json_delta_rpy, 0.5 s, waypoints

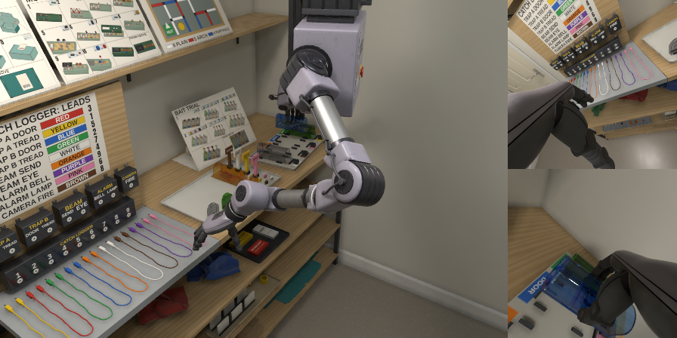R 267 -737 130, -1 0 -100, -19 -98 0, 50, tips 15 13 125, 23 77 126, 5 77 125, -13 77 122, -34 75 109. L 246 376 204, 0 0 -100, -100 0 0, 96, tips 15 12 123, 26 -105 124, 5 -106 125, -16 -106 122, -40 -102 103. Base. Camera -170 1392 1060, 25 -84 -49, -96 -28 -2

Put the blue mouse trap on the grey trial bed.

{"right": {"position": {"x": -3.5, "y": 0.2, "z": -67.9}, "rotation": {"roll": -0.4, "pitch": -0.2, "yaw": 0.0}, "grip": 0.36, "thumb": {"thumb_x": 0.5, "thumb_y": 17.0, "thumb_z": -2.0}, "index": {"index_x": 0.0, "index_y": -9.0, "index_z": -1.2}, "middle": {"middle_x": 0.0, "middle_y": -4.3, "middle_z": -0.6}, "ring": {"ring_x": 0.0, "ring_y": -1.3, "ring_z": -0.2}, "little": {"little_x": -2.0, "little_y": -1.0, "little_z": 0.2}}, "left": {"position": {"x": 0.1, "y": 0.3, "z": 0.1}}}
